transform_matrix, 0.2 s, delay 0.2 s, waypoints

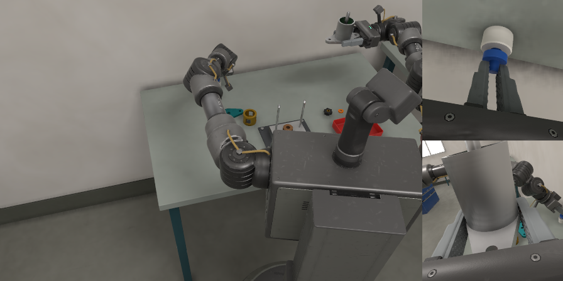R 681 -61 356, -34 94 0, 94 34 0, 58. L 802 413 56, 60 22 -77, -34 94 0, 11. Base. Camera -578 223 1172, 66 11 -74, 12 -99 -4
right matrix: 0.001 0.939 -0.345 0.681 -0.002 0.345 0.939 -0.061 1.000 0.000 0.002 0.356; gripper: 0.058
left matrix: -0.721 -0.344 0.601 0.802 -0.265 0.939 0.220 0.413 -0.640 0.000 -0.768 0.056; gripper: 0.011
base: 0.000 0.000 0.000

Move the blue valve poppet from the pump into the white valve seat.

right matrix: -0.002 0.939 -0.343 0.679 0.002 0.343 0.939 -0.061 1.000 0.001 -0.002 0.358; gripper: 0.049
left matrix: -0.723 -0.338 0.602 0.801 -0.257 0.941 0.220 0.413 -0.641 0.004 -0.767 0.050; gripper: 0.030
base: 0.000 0.000 -0.001
